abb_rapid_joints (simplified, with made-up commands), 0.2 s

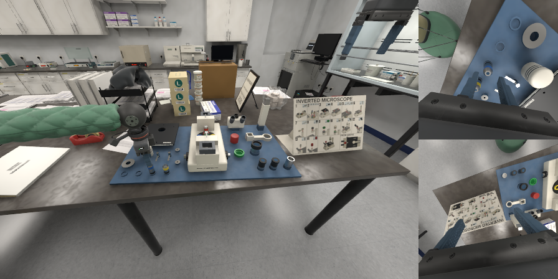R joints -14 128 27 93 127 -95 19, 677 -527 1378, 0 0 -100, 0 100 0, 110. L joints 101 61 -101 131 92 -85 -1, 582 247 990, 1 0 -100, 94 34 0, 42. Torso joints 643. Base. Head -1 36. Camera 147 -2 1416, 80 -2 -60, -3 -100 0
T_ROB_R: MoveAbsJ [-14.5,128.1,27.2,92.8,127.2,-95.2,18.7], v10, fine, tool0;
T_ROB_R: g_MoveTo 110.0;
T_ROB_L: MoveAbsJ [100.7,61.1,-101.0,130.6,92.3,-85.0,-1.1], v10, fine, tool0;
T_ROB_L: g_MoveTo 42.0;
Set_torso [642.6];
Set_base [0.0,0.0,0.0];
Set_head [-1.5,36.4];

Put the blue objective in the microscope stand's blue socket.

T_ROB_L: MoveAbsJ [100.6,61.5,-101.0,130.7,92.6,-85.2,0.2], v20, fine, tool0;
Set_base [0.1,0.2,0.0];
